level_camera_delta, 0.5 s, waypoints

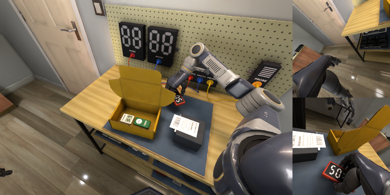R 158 458 456, 9 99 -7, -93 5 -37, 49, tips 15 10 125, 21 75 125, 4 74 125, -13 75 121, -28 88 110. L -447 465 45, 0 100 0, 34 0 -94, 96, tips 15 12 123, 21 -106 124, 4 -106 125, -13 -107 122, -28 -104 102. Base. Head -20 46. Camera 553, 0 72 70, 100 0 0

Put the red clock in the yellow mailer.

R537450464506541498486t501520498i500489498m500493498r500500500l500501500 L499500500500500501500 B499500500
